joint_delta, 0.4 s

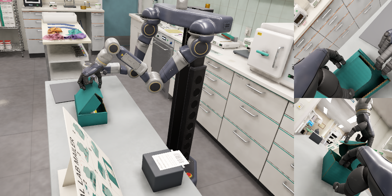R joints 37 22 -24 71 94 -86 -89, 498 -122 914, 24 70 -67, 20 64 74, 45, tips 15 17 125, 24 76 125, 7 78 126, -10 40 66, -21 39 59. L joints -35 47 14 83 -9 -94 -5, 552 -30 1002, -4 2 -100, -91 40 4, 61, tips 15 -7 124, 24 -83 125, 6 -82 125, -10 -41 66, -21 -39 60. Torso joints 609. Base. Camera 982 1011 1519, -54 -71 -46, -82 57 7

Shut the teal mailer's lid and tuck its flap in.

R498501495492483505500485t500500500i499493499m499478493r500500501l500500500 L489401508560527619502480t500490500i500504500m500503500r500500497l500499497 T499 B500500500
